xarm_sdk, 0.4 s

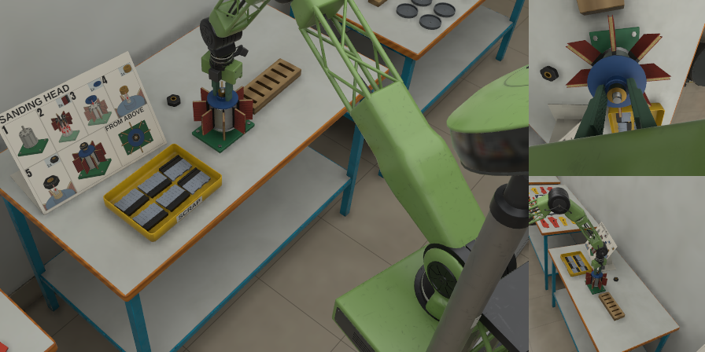R 966 17 141, 0 0 -100, -91 -42 0, 33. Base. Camera -320 775 1506, 53 -38 -76, -56 -83 3
arm.set_servo_cartesian([966.1, 16.8, 140.9, 180.0, 0.2, -65.0])
arm.set_gripper_position(266)
base.move(0.0, 0.0, 0.0)

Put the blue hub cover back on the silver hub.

arm.set_servo_cartesian([966.2, 16.8, 135.5, 180.0, 0.2, -65.0])
arm.set_gripper_position(187)
base.move(0.1, -0.2, 0.0)
